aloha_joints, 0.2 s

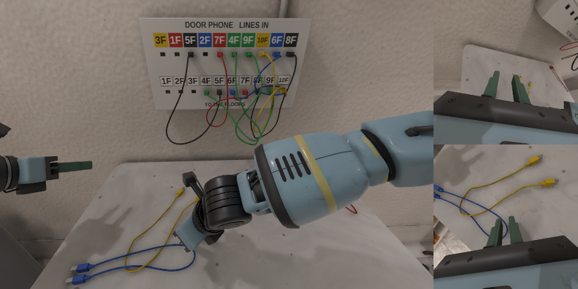R joints 146 8 -120 105 77 -36 -127, 509 81 798, 30 42 -86, 81 -59 0, 15. L joints 105 83 -67 117 -103 33 35, 590 355 929, 79 -38 -48, -25 -91 32, 28. Torso joints 285. Base. Head 2 31. Camera 241 3 1209, 86 3 -51, 3 -100 0
[1.835, 1.443, -1.176, 2.035, -1.795, 0.583, 0.610, 0.25, 2.540, 0.142, -2.101, 1.827, 1.350, -0.631, -2.223, 0.14, 0.285, 0.000, 0.000, 0.000, 0.035, 0.540]

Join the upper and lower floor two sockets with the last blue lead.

[1.836, 1.443, -1.175, 2.038, -1.800, 0.589, 0.613, 0.25, 2.537, 0.141, -2.102, 1.829, 1.341, -0.631, -2.215, 0.14, 0.285, 0.000, 0.000, 0.000, 0.035, 0.540]
